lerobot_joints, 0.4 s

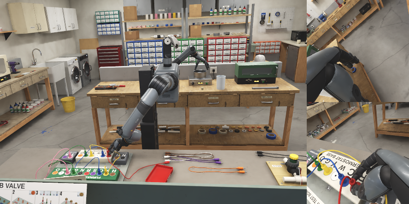R joints -58 108 -69 104 -45 21 31, -295 -478 74, -65 -36 -67, -32 93 -19, 0, tips 15 35 123, 25 59 125, 6 45 63, -14 43 57. L joints -30 64 65 106 86 -92 -12, 332 635 359, 0 0 -100, -100 0 0, 96, tips 17 13 122, 29 -106 123, 6 -107 125, -18 -107 121. Torso joints 757. Base. Camera 193 -1758 868, -14 93 -33, 99 13 -5
{"right_j1.pos": -57.8, "right_j2.pos": 108.1, "right_j3.pos": -68.8, "right_j4.pos": 103.6, "right_j5.pos": -45.3, "right_j6.pos": 20.8, "right_j7.pos": 31.4, "right_grip.pos": 0, "right_thumb_x.pos": 15.3, "right_thumb_y.pos": 35.4, "right_thumb_z.pos": 122.9, "right_index_x.pos": 24.6, "right_index_y.pos": 58.8, "right_index_z.pos": 124.7, "right_middle_x.pos": 5.6, "right_middle_y.pos": 44.8, "right_middle_z.pos": 63.2, "right_ring_x.pos": -13.5, "right_ring_y.pos": 42.6, "right_ring_z.pos": 56.7, "left_j1.pos": -30.1, "left_j2.pos": 64.4, "left_j3.pos": 65.3, "left_j4.pos": 106.3, "left_j5.pos": 86.3, "left_j6.pos": -91.6, "left_j7.pos": -12.4, "left_grip.pos": 100, "left_thumb_x.pos": 16.8, "left_thumb_y.pos": 12.6, "left_thumb_z.pos": 122.0, "left_index_x.pos": 29.1, "left_index_y.pos": -106.0, "left_index_z.pos": 123.5, "left_middle_x.pos": 5.6, "left_middle_y.pos": -106.9, "left_middle_z.pos": 124.6, "left_ring_x.pos": -18.0, "left_ring_y.pos": -107.0, "left_ring_z.pos": 121.0, "t1.pos": 756.8, "forward.pos": 0.0, "left.pos": 0.0, "turn_left.pos": 0.0}

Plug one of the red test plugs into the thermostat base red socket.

{"right_j1.pos": -57.9, "right_j2.pos": 108.2, "right_j3.pos": -68.9, "right_j4.pos": 103.7, "right_j5.pos": -45.1, "right_j6.pos": 20.8, "right_j7.pos": 31.3, "right_grip.pos": 0, "right_thumb_x.pos": 18.3, "right_thumb_y.pos": 48.5, "right_thumb_z.pos": 118.9, "right_index_x.pos": 23.6, "right_index_y.pos": 45.8, "right_index_z.pos": 120.7, "right_middle_x.pos": 5.6, "right_middle_y.pos": 44.8, "right_middle_z.pos": 63.6, "right_ring_x.pos": -13.3, "right_ring_y.pos": 41.8, "right_ring_z.pos": 57.3, "left_j1.pos": -30.1, "left_j2.pos": 64.4, "left_j3.pos": 65.3, "left_j4.pos": 106.3, "left_j5.pos": 86.3, "left_j6.pos": -91.6, "left_j7.pos": -12.4, "left_grip.pos": 100, "left_thumb_x.pos": 16.8, "left_thumb_y.pos": 12.6, "left_thumb_z.pos": 122.0, "left_index_x.pos": 29.1, "left_index_y.pos": -106.0, "left_index_z.pos": 123.5, "left_middle_x.pos": 5.6, "left_middle_y.pos": -106.9, "left_middle_z.pos": 124.6, "left_ring_x.pos": -18.0, "left_ring_y.pos": -107.0, "left_ring_z.pos": 121.0, "t1.pos": 757.0, "forward.pos": -0.1, "left.pos": 0.0, "turn_left.pos": 0.0}
